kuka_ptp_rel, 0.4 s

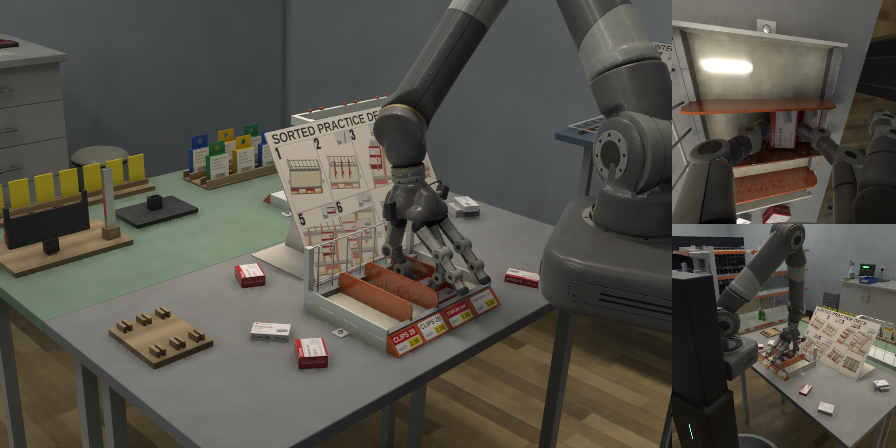R joints 46 36 34 127 -40 46 -161, 399 -85 54, -22 9 -97, -90 35 24, 34, tips 0 -30 176, 30 114 166, 0 27 178, -30 113 166. Torso joints 756. Base. Camera 20 1178 680, 37 -85 -37, -91 -41 3

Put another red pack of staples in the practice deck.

GRIP(39.8)
SET_thumb({thumb_x 0.0, thumb_y -5.1, thumb_z 0.7})
SET_middle({middle_x 0.0, middle_y 5.6, middle_z 0.4})
